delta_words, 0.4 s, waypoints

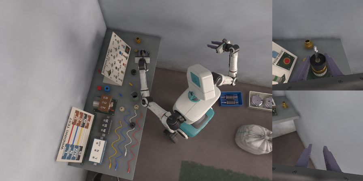R 604 1747 944, -47 68 56, 76 0 65, 41. L -14 1810 911, 3 57 82, 100 0 -4, 52. Base. Camera 1912, -4 96 28, 100 4 0

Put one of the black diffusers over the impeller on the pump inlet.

R right 0 tipaway 0 L down 6 tipaway 0 close 4 B500500500
